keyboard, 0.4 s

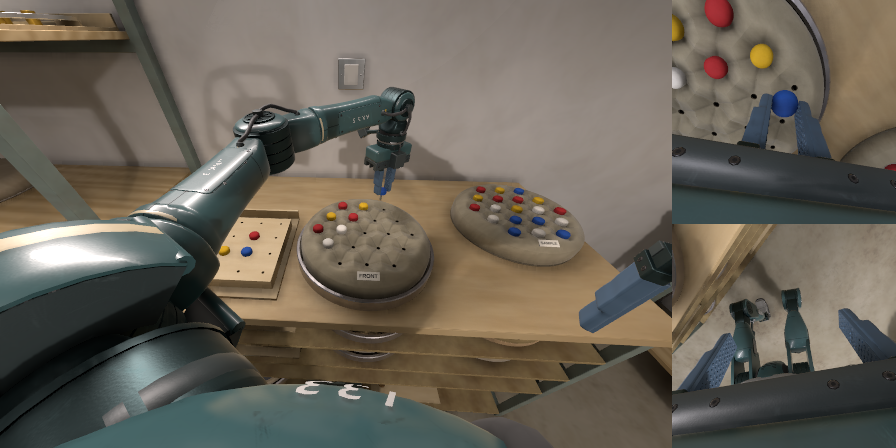R 288 199 68, 0 100 0, 80 0 -59, 110. L 129 324 539, -1 100 -1, 86 1 51, 26. Base. Head 36 40. Camera 471, 0 64 77, 100 0 0

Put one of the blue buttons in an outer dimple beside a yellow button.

L> d13 f5 w1 x26
